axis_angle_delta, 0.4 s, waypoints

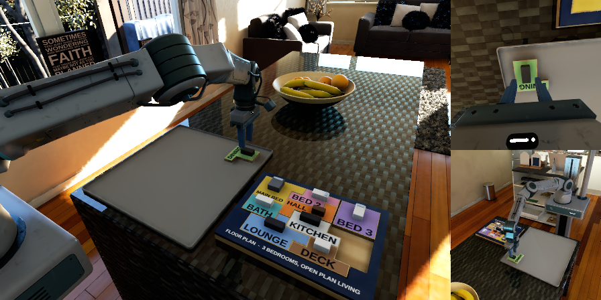R 735 -116 64, -1 0 -100, -100 0 1, 38. Base. Camera 68 -491 532, 69 47 -55, 54 -84 -6

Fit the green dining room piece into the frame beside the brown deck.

position: -0.1 0.0 -3.2; rotation: 0.19 -0.98 -0.07 0.5
base: 0.0 0.0 0.0
